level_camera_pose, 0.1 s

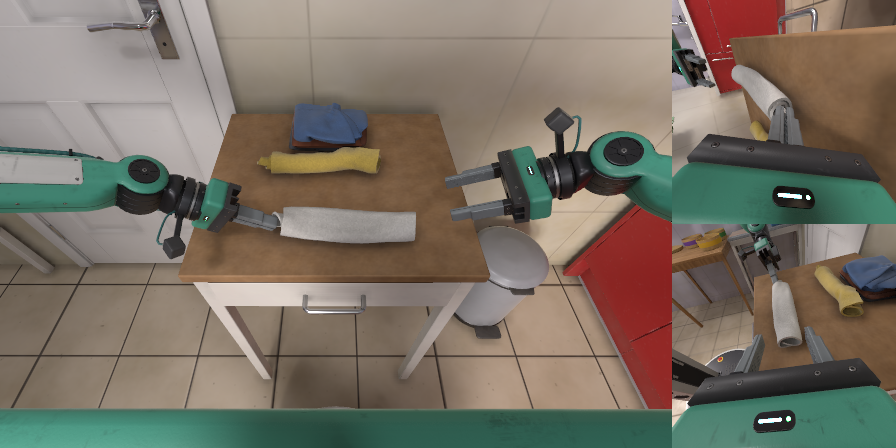R 194 393 360, -91 41 8, 9 0 100, 60. L -122 470 368, 84 54 8, -55 81 22, 2. Base. Head 0 52. Camera 1299, 0 79 61, 100 0 0
R549598340409541508509500600060 L470617342584554508445581522002 B500500500 E500500

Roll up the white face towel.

L470617342584554508445581521000
